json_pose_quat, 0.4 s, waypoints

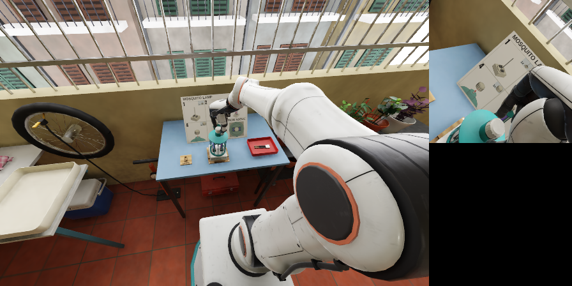R 553 43 1111, 0 -1 -100, 93 37 -1, 26, tips 21 33 177, 21 100 178, 9 62 105, -14 57 94, -31 55 84. Base. Head -9 49. Camera 18 145 1615, 65 -10 -75, -15 -99 0
{"arm": {"position": [0.553, 0.043, 1.111], "rotation": [0.004, 0.561, 0.828, -0.006], "gripper": 0.026, "thumb": [0.021, 0.033, 0.177], "index": [0.021, 0.100, 0.178], "middle": [0.009, 0.062, 0.105], "ring": [-0.014, 0.057, 0.094], "little": [-0.031, 0.055, 0.084]}, "base": [0.000, 0.000, 0.000], "head": [-0.151, 0.851]}

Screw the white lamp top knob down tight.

{"arm": {"position": [0.554, 0.042, 1.111], "rotation": [0.001, 0.381, 0.924, -0.002], "gripper": 0.025, "thumb": [0.021, 0.034, 0.177], "index": [0.022, 0.098, 0.178], "little": [-0.030, 0.055, 0.084]}, "base": [0.000, 0.000, -0.001], "head": [-0.152, 0.850]}
